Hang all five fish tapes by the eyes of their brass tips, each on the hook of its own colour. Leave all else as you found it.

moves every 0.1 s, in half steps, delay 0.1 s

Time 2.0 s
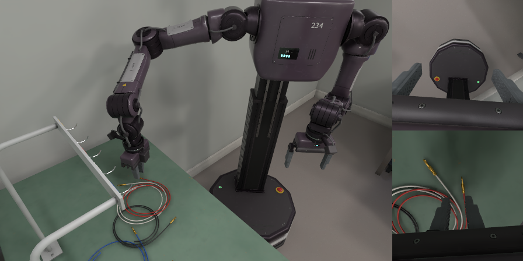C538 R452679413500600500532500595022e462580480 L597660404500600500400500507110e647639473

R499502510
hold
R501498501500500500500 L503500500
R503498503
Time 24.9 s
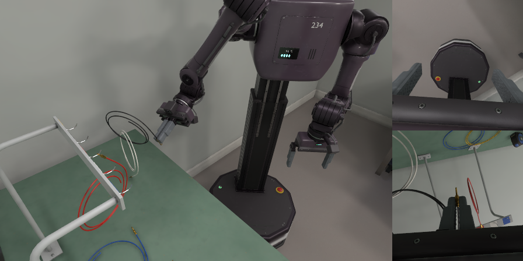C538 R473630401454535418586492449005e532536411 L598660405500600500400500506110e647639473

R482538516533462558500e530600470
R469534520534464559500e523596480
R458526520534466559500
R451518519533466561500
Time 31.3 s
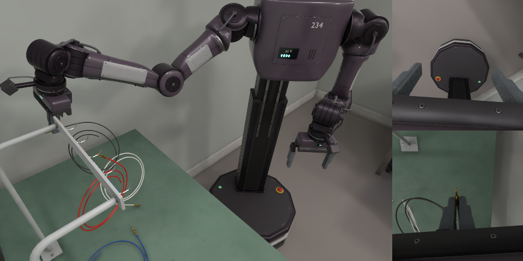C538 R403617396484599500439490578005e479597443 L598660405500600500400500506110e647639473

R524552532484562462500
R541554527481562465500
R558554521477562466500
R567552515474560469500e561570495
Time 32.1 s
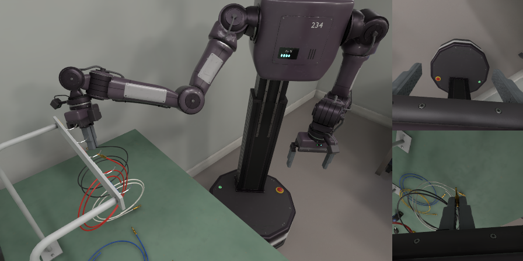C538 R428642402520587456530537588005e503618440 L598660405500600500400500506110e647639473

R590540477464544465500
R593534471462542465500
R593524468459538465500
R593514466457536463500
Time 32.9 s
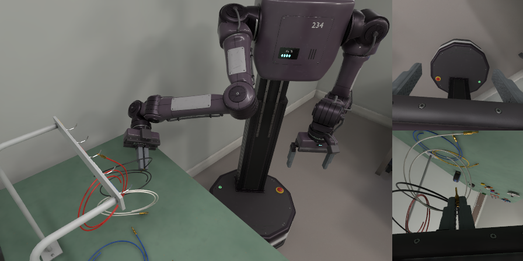C538 R467648388510530405589540522005e538594412 L598660404500600500400500506110e647639473

R531462503486512526500e510416470
R487466521506500559500e499446484
R462468527515492573500e490464490
R455466523516490575500e484470493
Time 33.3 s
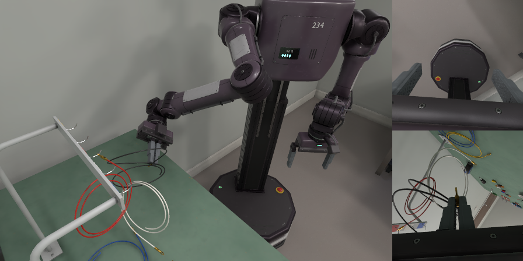C538 R468641391498530405570568520005e539580407 L598660405500600500400500506110e647639473

R451462513516488575500e489480494
R451460505517486573500e489488497
R452458495520484573500e493496499
R453456488519484572500e499506501
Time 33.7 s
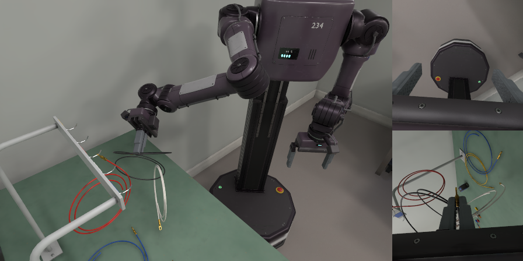C538 R457633392488541409521590538005e536577407 L598660405500600500400500506110e647639473

R456456482519482572500e504522504
R460454480522482572500e504536507
R467450479522482572500e503548514
R477450480523482571500e513574524
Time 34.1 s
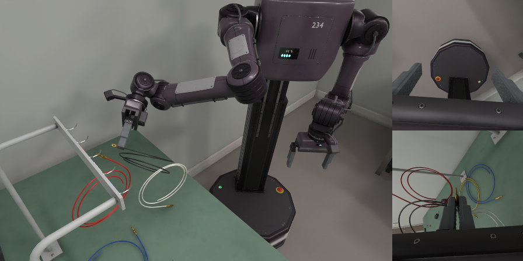C538 R447623387476547415466578552005e537585408 L598660405500600500400500506110e647639473

R486450486524482569500e524606544
R493448490527482569500
R503448497530482566500
R511450503531482565500
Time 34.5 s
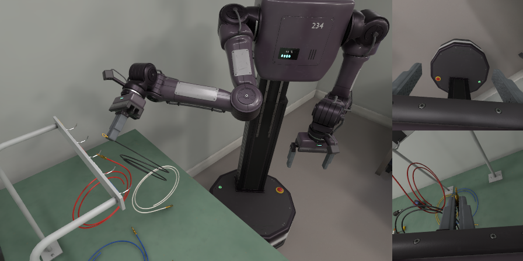C538 R445612384462550422427536558005e541611422 L598660405500600500400500506110e647639473

R517454508533482563500
R523456508536484561500
R527458507537484559500e392576666
R530466504541484558500e369536649
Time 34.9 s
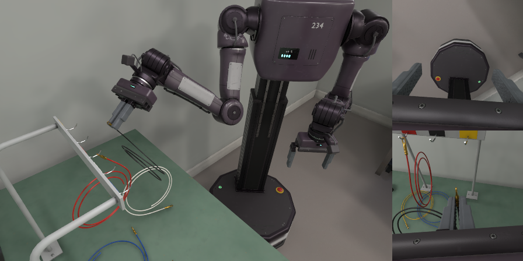C538 R449603385448550431416483551005e526634455 L598660405500600500400500506110e647639473

R527476501541486549500e383502604
R521482496536490541500e408482558
R514484494528492531500e434480527
R510490496523496523500e459484507
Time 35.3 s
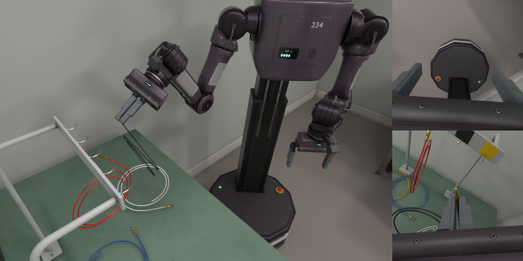C538 R453599384437550440424444533005e505632471 L598660405500600500400500506110e647639473

R506494500513498513500e476490502
hold
hold
hold
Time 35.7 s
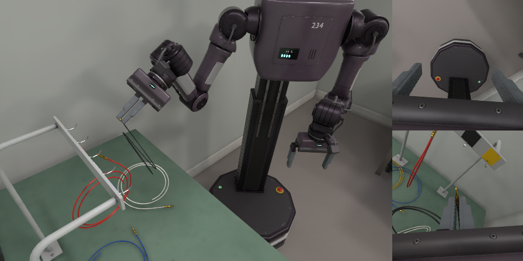C538 R454599384435550442427439529005e503631471 L598660405500600500400500506110e647639473

hold
R501474501
R501454501497502497500
R504462499486512486500
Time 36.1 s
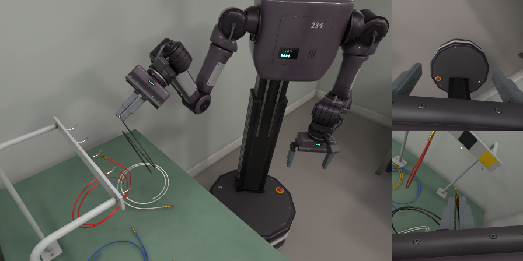C538 R454594384436550442426440530005e509632461 L598660405500600500400500506110e647639473

R503478494473522476500
R499486496460530466500
R496492496452536458500
R497496494450538456500
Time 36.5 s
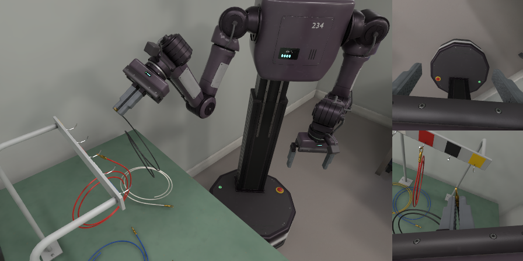C538 R453591382435550442425472560005e508631460 L598660405500600500400500506110e647639473

R500496492450538456500
R500496492450538456500
R501498493449538455500
R501496493447536456500
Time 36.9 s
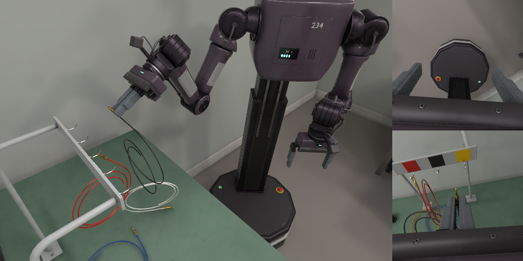C538 R453591380435550442445522581005e503630466 L598660404500600500400500506110e647639473

R500496492445534459500
R499494493442532462500
R499494493438528464500
R500492492436526465500
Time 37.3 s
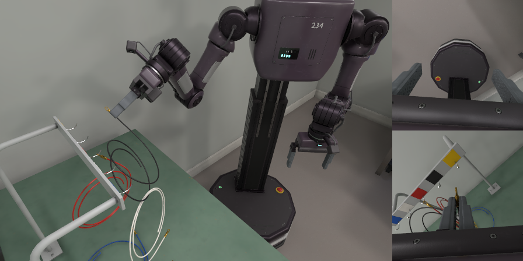C538 R452590378434542437478569569005e496628477 L598660405500600500400500506110e647639473

R500492492435524464500
R500492492435522464500e461466560
R500492492435520464500e469468545
R499492493435518464500e479478530
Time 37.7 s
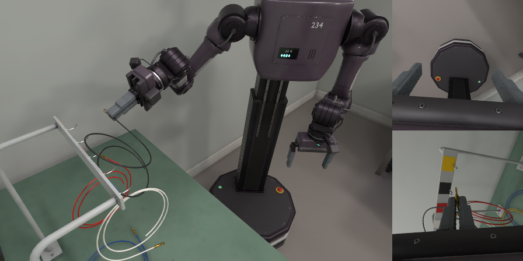C538 R451589375433528431511595529005e487621490 L598660405500600500400500506110e647639473

R499492493433516462500
R499490493433514462500
R499490496433512462500
R499492496435510461500
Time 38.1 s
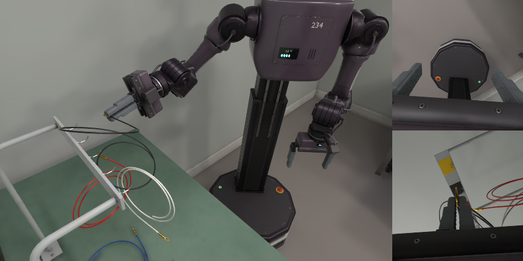C538 R450588373431512428539589478005e491623491 L598660405500600500400500506110e647639473

R500492494433508459500
R500492494433508459500
R499494496435508461500
R499494496435506461500
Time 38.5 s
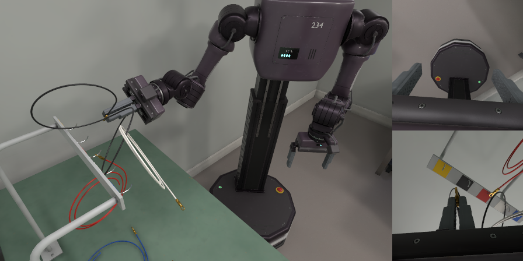C538 R450587371428497430559551437005e504632484 L598660405500600500400500506110e647639473

R499494496433506462500e555522462
R499494496433506462500
R499494496433506462500
R497494497432508464500
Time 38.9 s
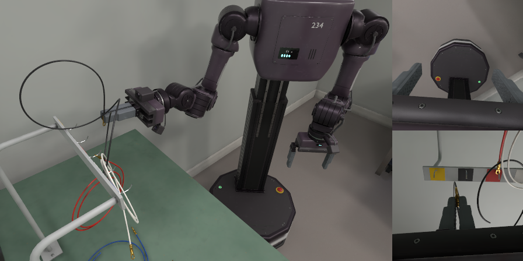C538 R449586370423485438563495422005e517637476 L598660405500600500400500506110e647639473

R497496497432508466500
R497496500431510468500
R497496500429510469500
R497496500429512472500
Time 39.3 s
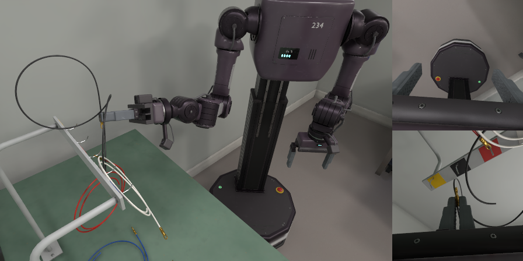C538 R448585369414476455550442436005e530637463 L598660405500600500400500506110e647639473

R497498500428512476500
R497500500425514479500
R496500501425514482500e539464423
R496500501428516488500
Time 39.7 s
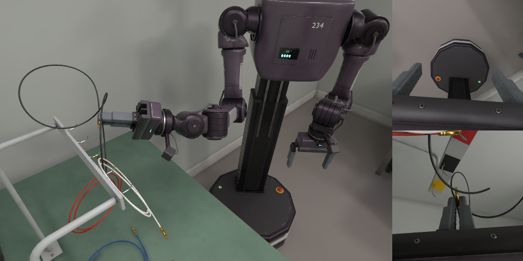C538 R447586368406472479533409475005e541631448 L598660404500600500400500506110e647639473

R496502501431516490500
R497504500436514493500
R497504500446512497500
R496508499463508497500
